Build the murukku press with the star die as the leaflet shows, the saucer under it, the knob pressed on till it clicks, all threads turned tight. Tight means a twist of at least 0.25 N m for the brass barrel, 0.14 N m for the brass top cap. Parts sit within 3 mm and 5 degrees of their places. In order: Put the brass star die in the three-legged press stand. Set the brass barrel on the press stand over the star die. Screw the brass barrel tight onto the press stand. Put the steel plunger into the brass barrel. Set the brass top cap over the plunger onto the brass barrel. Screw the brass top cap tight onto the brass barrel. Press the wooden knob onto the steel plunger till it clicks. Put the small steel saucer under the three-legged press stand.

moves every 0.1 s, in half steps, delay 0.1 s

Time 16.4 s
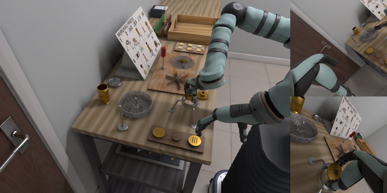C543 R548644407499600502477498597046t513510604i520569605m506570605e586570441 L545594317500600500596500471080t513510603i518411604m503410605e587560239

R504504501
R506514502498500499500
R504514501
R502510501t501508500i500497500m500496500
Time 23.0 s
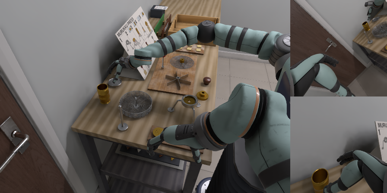C543 R459638436441577475461500592068t513499605i520580606m506580606e565589446 L516594304500600500596500471080t513510603i518411604m503410605e558561226

R493512496500502500500
R481526492
R478530489
R478530489
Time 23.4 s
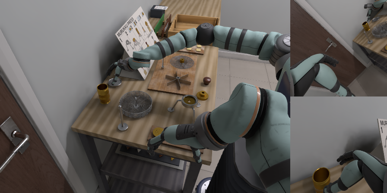C543 R457641435441577475461500592068t513499605i520580606m506580606e563592442 L516594304500600500596500471080t513510603i518411604m503410605e558561226

R479528492
R478528489
R478530489
R480528490
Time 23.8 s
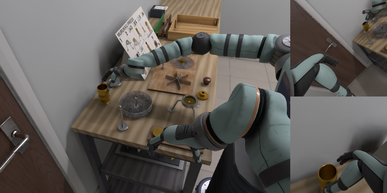C543 R451648433441577475461500592068t513499605i520580606m506580606e558598434 L516594304500600500596500471080t513510603i518411604m503410605e558561226

R485520494
R493512496
R499504498
hold
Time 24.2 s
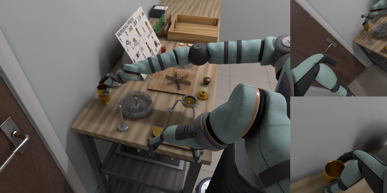C543 R447654431441577475461500592068t513499605i520580606m506580606e555603423 L516594304500600500596500471080t513510603i518411604m503410605e558561226

hold
hold
hold
R506496500
R508496500
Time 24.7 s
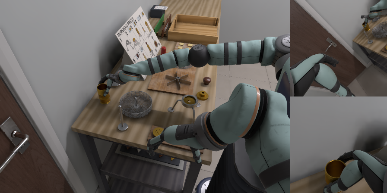C543 R447654431441577475461500592068t513499605i520580606m506580606e555604422 L516594304500600500596500471080t513510603i518411604m503410605e558561226

hold
hold
hold
Rt500504500i500496500m500496500
hold
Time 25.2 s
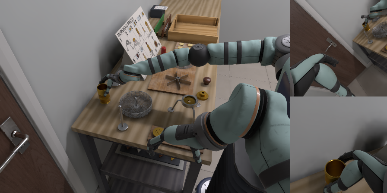C543 R447654431441577475461500592068t513499605i520580606m506580606e555603423 L516594304500600500596500471080t513510603i518411604m503410605e558561226

Rt500504500i500496500m500495500
Rt500504500i500496500m500495500
Rt500504500i500496500m500495500
Rt500504500i500496500m500495500
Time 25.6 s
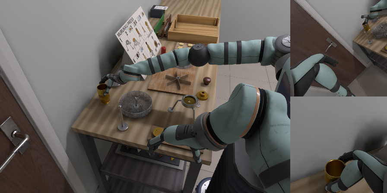C543 R447654431441577475461500592057t513504605i520574606m506573606e555603423 L516594304500600500596500471080t513510603i518411604m503410605e558561226

Rt500504500i500496500m500495500
Rt500504500i500496500m500495500
Rt500499500i500496500m500499500
Ri500495500
Rt500503500i500499500m500498499
R506496500t500512500i500497500m500494499
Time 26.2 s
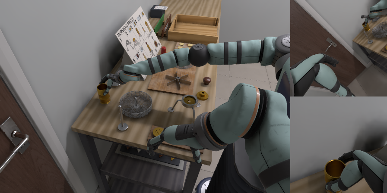C543 R447654431441577475461500592051t513505605i520568606m506570606e555603423 L516594304500600500596500471080t513510603i518411604m503410605e558561226

Rt501519498i499494499m499491498
Rt501520498i499491499m499490498
R506482500500502500500t501520497i499490499m500488498
R508456500499506502500
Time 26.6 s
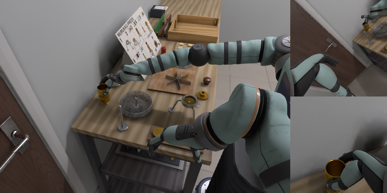C543 R447654431441577475461500592047t513508605i520568605m505569605e555603423 L516594304500600500596500471080t513510603i518411604m503410605e558561226

R516430494499510502500
R536414486500516500500e508426542
R557416471500518500500e513410541
R576438462498518499500e517414534
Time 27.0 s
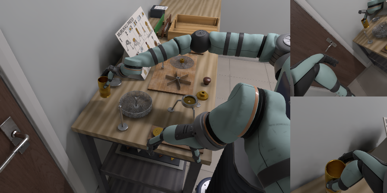C543 R452639429438576481471500596047t512508605i520568605m506568606e556592431 L516594304500600500596500471080t513510603i518411604m503410605e558561226

R588460457498516499500e518420524
R592472457501516498500e516426511
R593478455501516498500e511432497
R591478454499514498500e508434486
